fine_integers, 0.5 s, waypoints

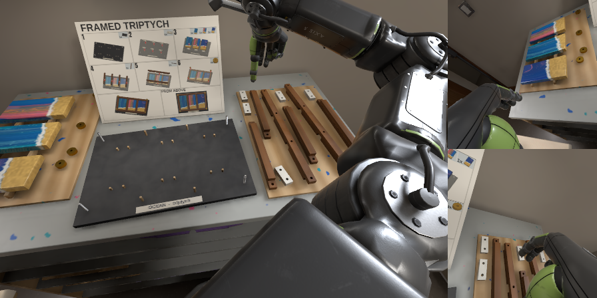R 417 -477 195, 0 1 -100, 42 -91 -1, 70, tips 15 5 124, 23 90 126, 6 89 125, -10 41 66, -21 39 59. L 439 272 215, 1 0 -100, -100 0 -1, 96, tips 15 12 123, 21 -106 124, 4 -106 125, -13 -107 122, -28 -104 102. Base. Head -41 50. Camera 79 -52 491, 48 -43 -77, -66 -75 0
41723,-47683,19537,-30607,-6826,5,6953,1546,504,12444,2349,8982,12551,589,8933,12528,-986,4073,6605,-2119,3885,5950,43905,27185,21484,-22164,22184,-107,9600,1505,1200,12308,2108,-10565,12424,400,-10619,12530,-1252,-10691,12154,-2812,-10437,10222,0,0,0,-7225,8716

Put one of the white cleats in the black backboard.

39700,-60563,14537,-31355,855,26,5218,1550,1346,12445,2346,7989,12546,584,7980,12528,-1003,3995,6597,-2076,3880,5923,43918,27224,21507,-22211,22238,3,9600,1505,1200,12308,2108,-10565,12424,400,-10618,12530,-1252,-10692,12153,-2812,-10436,10222,9,10,7,-7209,8717
